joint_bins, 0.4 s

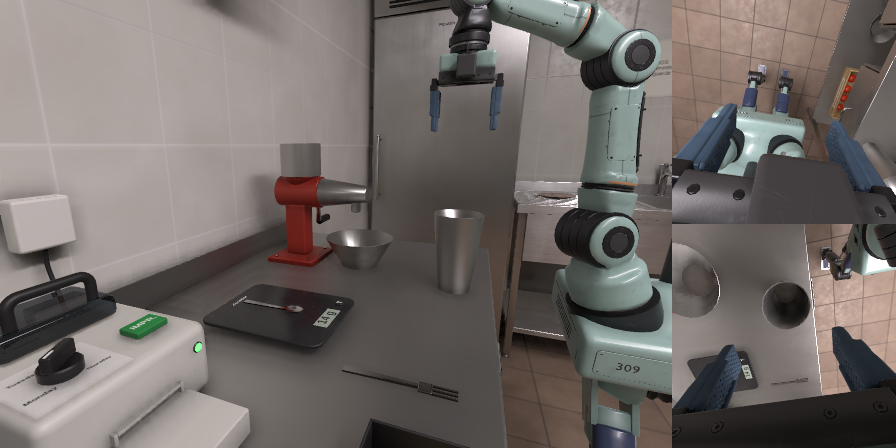R joints 62 -28 -3 81 -3 106 -68, 33 -432 1233, 0 0 -100, 0 100 0, 94. L joints -66 33 -31 42 -5 115 36, 293 -51 1233, 0 0 -100, 0 -100 0, 94. Torso joints 296. Camera 750 -403 1194, -90 -37 -22, -38 93 -1

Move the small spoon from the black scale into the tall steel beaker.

124 134 133 133 121 115 120 227 128 128 128 127 128 128 128 255 128
